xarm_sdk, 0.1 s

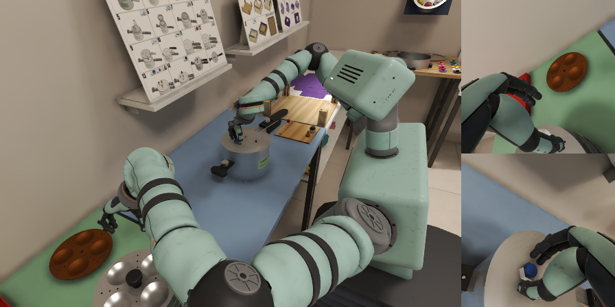R 549 -144 161, 0 0 -100, 83 -56 0, 34, tips 13 16 104, 20 62 105, 5 62 106. L 542 385 217, 0 0 -100, -91 -41 0, 59, tips 12 -4 104, 18 -75 105, 3 -76 105. Base. Camera 113 611 685, 44 -70 -56, -87 -49 -5
right.set_servo_cartesian([548.7, -144.4, 160.6, -179.9, 0.3, 55.7])
right.set_gripper_position(356)
right.move_thumb(12.5, 16.0, 104.2)
right.move_index(20.2, 62.3, 105.4)
right.move_middle(5.2, 62.4, 105.6)
left.set_servo_cartesian([542.1, 384.5, 216.8, 180.0, 0.0, -65.6])
left.set_gripper_position(625)
left.move_thumb(12.5, -3.7, 104.1)
left.move_index(18.0, -75.5, 105.3)
left.move_middle(3.3, -75.6, 105.0)
base.move(0.0, 0.0, 0.0)

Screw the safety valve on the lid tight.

right.set_servo_cartesian([548.5, -145.3, 156.1, -180.0, -0.2, 69.7])
right.set_gripper_position(269)
right.move_thumb(12.5, 21.0, 104.2)
right.move_index(20.2, 57.3, 105.4)
right.move_middle(5.2, 56.4, 105.6)
left.set_servo_cartesian([542.3, 384.1, 217.1, 180.0, 0.1, -65.5])
left.set_gripper_position(626)
left.move_thumb(12.4, -3.4, 104.1)
left.move_index(17.9, -75.6, 105.3)
left.move_middle(3.3, -75.8, 105.0)
base.move(-0.1, 0.0, 0.0)
